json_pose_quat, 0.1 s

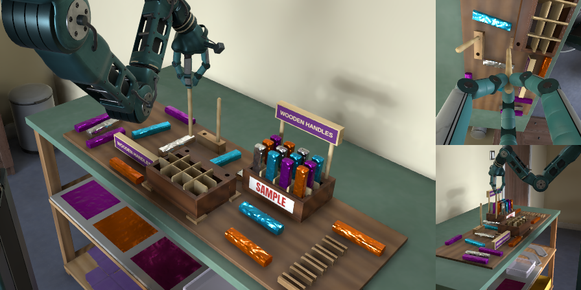R 381 372 285, 0 2 -100, -99 -17 0, 6, tips 0 -10 152, 9 5 152, -12 7 152. Base. Camera 141 -757 834, 23 81 -55, 97 -26 2
{"arm": {"position": [0.381, 0.372, 0.285], "rotation": [0.008, -0.766, 0.643, 0.008], "gripper": 0.006, "thumb": [0.000, -0.010, 0.152], "index": [0.009, 0.005, 0.152], "middle": [-0.012, 0.007, 0.152]}, "base": [0.000, 0.000, 0.000]}

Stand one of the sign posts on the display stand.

{"arm": {"position": [0.367, 0.347, 0.271], "rotation": [0.004, -0.768, 0.640, 0.011], "gripper": 0.000, "thumb": [0.000, 0.002, 0.146], "index": [-0.007, -0.004, 0.142], "middle": [0.004, -0.003, 0.143]}}
